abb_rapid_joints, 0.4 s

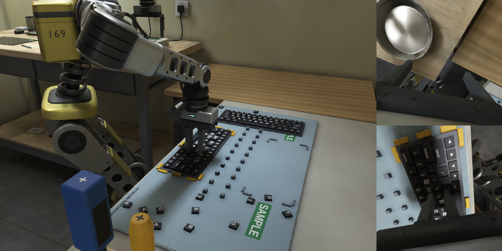R joints 81 96 -111 131 -111 67 -7, 251 -368 32, 0 0 -100, -72 70 0, 21. L joints 130 87 -112 135 -75 101 -70, 279 316 236, 0 0 -100, 87 -50 0, 110. Torso joints 372. Base. Camera -3 -1070 452, 29 86 -43, 95 -32 0
T_ROB_R: MoveAbsJ [80.6,95.9,-111.4,131.1,-110.5,66.7,-6.6], vmax, fine, tool0;
T_ROB_R: g_MoveTo 21.1;
T_ROB_L: MoveAbsJ [130.0,86.6,-111.6,135.3,-75.1,101.3,-70.0], vmax, fine, tool0;
T_ROB_L: g_MoveTo 110.0;
Set_torso [372.3];
Set_base [0.0,0.0,0.0];

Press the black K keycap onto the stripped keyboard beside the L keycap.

T_ROB_R: MoveAbsJ [80.9,96.3,-110.9,131.4,-110.0,67.3,-7.0], vmax, fine, tool0;
T_ROB_R: g_MoveTo 0.1;
Set_base [-0.1,0.0,0.0];
